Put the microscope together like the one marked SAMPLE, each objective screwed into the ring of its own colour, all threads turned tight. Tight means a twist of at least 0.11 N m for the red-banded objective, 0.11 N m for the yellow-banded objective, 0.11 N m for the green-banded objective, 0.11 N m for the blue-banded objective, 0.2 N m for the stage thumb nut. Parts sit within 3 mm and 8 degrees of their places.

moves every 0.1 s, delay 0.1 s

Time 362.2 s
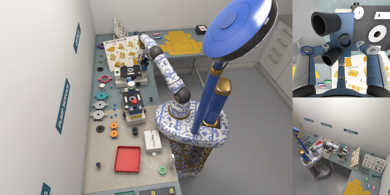C548 R493771597500600501407499537040t500468646i528517646m483510644e518695520

R500502505496502500500t501535482
R500504505496502500500t501535482
R501505503497502500500t501535482
R501505501t501535482
R501506500t501535482
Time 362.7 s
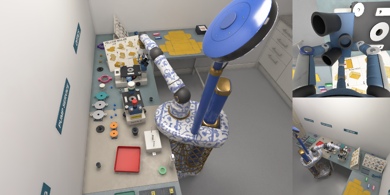C548 R494773599500600496408501540040t500468646i528517646m483510644e519701524

R500506499t501535482
R500507499t501535482
Rt501535482
Rt501535483m510490495
R500498499t501535483
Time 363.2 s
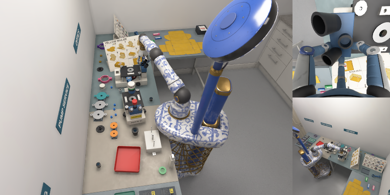C548 R493777599500600496408501540040t500468646i528517646m483510644e519702525

Rt501535482
Rt501535482
hold
R500502499
R501510499
R501512499
R500506499
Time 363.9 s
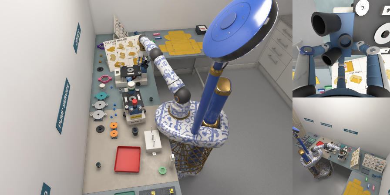C548 R493781599500600496408501540040t500468646i528517646m483510644e518703525

R500500499
hold
hold
R500501499t501519493i479481488m505495497
Rt500499500i499500500m501500500
Ri501500500m499500500
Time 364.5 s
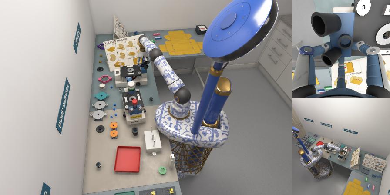C548 R494781599500600496408501540042t500467646i528519646m482511645e518703525

Rt500499500i502500500m499501500
Rt500499500i502500500m498501500
Rt500498500i502500500m498501500
Rt500492500i507502500m488507501
R500500500t500491500i507502500m485508501
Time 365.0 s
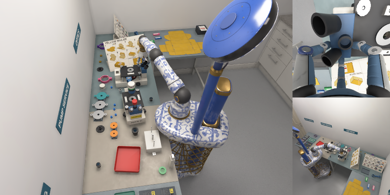C548 R493781599500600496408501540051t500462646i531520646m478513645e518703525

Rt500494500i504501500
Rt500500501
Rt500503501
hold
hold
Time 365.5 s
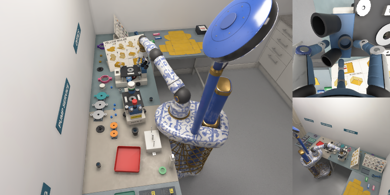C548 R493781599500600496408501540065t500460647i535521646m465520646e518703525

Rm500500501
hold
R500493497
R501483493
R501473492
R500468496
R499461498t500506500i496497501m505497500
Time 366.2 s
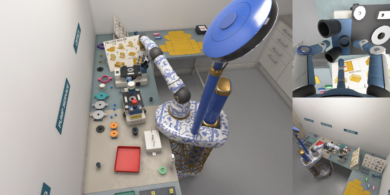C548 R494773596499600496408501540065t500460647i535521646m465520647e519697522

R498451496t500511500i491494501m509495500
R495446486500499500500t500506500i490494501m505497500
R491447474500497500500t500506500i495497500m505497500
R487453462500495500500t500504499i496498499m504498499
R484461454500493500500t500512496i488493495m514492495
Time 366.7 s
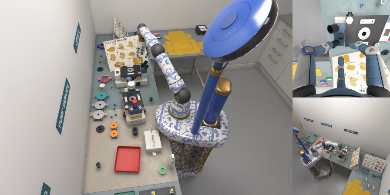C548 R491746588499600497407501537046t500469647i527515647m472516647e521684512

R482469447499491500500t500501500i499499500m502499500e498466456
R481477444499490500500
R481483442499490500500i505503502
R481488440499489500500
R480491438499488501500
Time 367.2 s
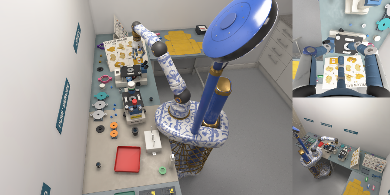C548 R481733559499600497402500521041t500471647i525514647m476514647e523667489

R480494439500487501500
R480496438500486500500
R481498439499486500500
R480500440499486501500
R480501439500485501500
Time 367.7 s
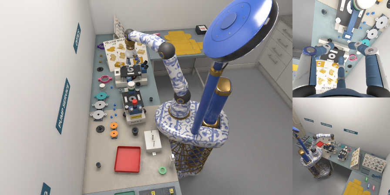C548 R471730526499600497400498496042t500471647i525515647m475514647e532658473

R480502439500485501500
R480504439499485501500
R481505441499485501500
R481505440500484501500
R481506439500484501500
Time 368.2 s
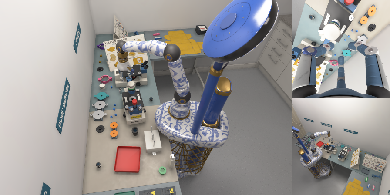C548 R460732493498600497405497468042t500471647i525515647m475514647e536656465

R481507440500485501500
R481508440500485501500
R481509441499485501500
R481511440499484501500
R480513440500484501500
